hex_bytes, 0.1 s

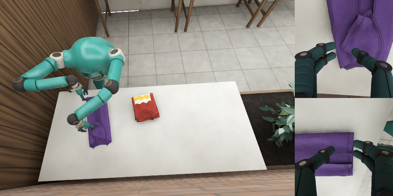R -554 1085 544, 1 100 -4, -22 4 97, 36, tips 0 -27 146, 12 26 147, -12 26 147. L -480 1078 267, -1 100 -2, 100 1 8, 31, tips 0 25 146, 12 -24 147, -12 -24 147. Base. Camera 1963, -3 90 43, 100 4 0

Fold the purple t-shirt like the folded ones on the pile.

800800800800800800B6A800800800800800800800800800800800800800800800C048008008008008008008008008007DD80C800
